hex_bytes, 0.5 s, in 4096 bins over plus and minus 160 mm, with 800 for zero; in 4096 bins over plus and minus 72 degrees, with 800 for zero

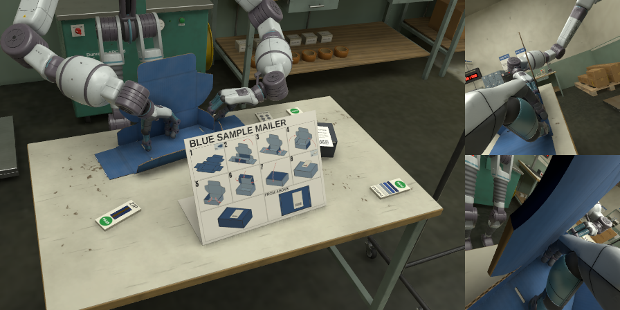R -175 996 1307, 6 100 -4, 59 -1 81, 84, tips 22 5 153, 30 108 154, 6 111 154. L 11 987 1458, -55 84 -1, 74 49 46, 7, tips 21 -44 154, 30 -71 154, 6 -72 154. Base. Camera 1019, 5 62 78, 100 -8 0

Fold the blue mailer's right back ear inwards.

8058068027F78047F645F80080080080082F8078008008006B047D9A6834805818F03800800800800800800800800800800800800
